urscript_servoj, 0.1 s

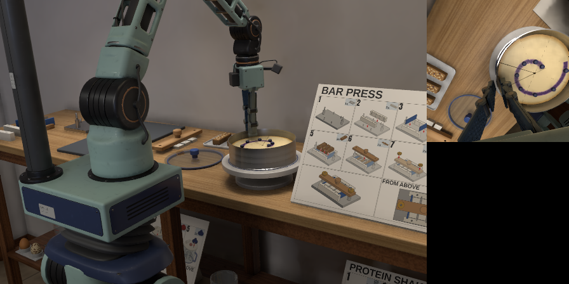R joints -5 29 -6 102 4 49 35, 517 1 122, -1 0 -100, -62 -79 1, 14. Torso joints 414. Base. Camera -687 -825 538, 75 60 -29, 61 -79 -8
servoj([-0.0851, 0.5050, -0.1069, 1.7881, 0.0672, 0.8594, 0.6097])
rq_move(229)
set_torso([0.414])
set_base([0.000, 0.000, 0.0000])

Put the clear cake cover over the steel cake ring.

servoj([-0.0860, 0.4952, -0.1079, 1.7851, 0.0659, 0.8715, 0.6107])
